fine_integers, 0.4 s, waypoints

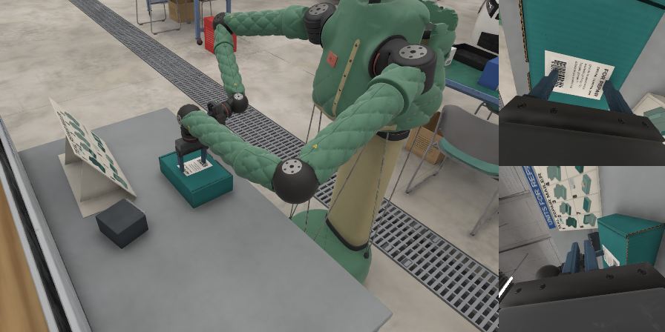R 634 -227 162, 96 20 -17, -17 -3 -99, 10. L 704 -79 87, 1 0 -100, 98 21 2, 84. Base. Camera 989 958 939, -35 -69 -63, -90 43 4
63387,-22658,16186,-14364,11646,-9799,1000,70394,-7893,8711,19669,24379,188,8405,0,0,0

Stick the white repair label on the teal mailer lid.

63930,-24606,17148,-14354,11645,-9811,4300,70201,-7756,10003,19758,24460,33,8364,-20,-16,-17
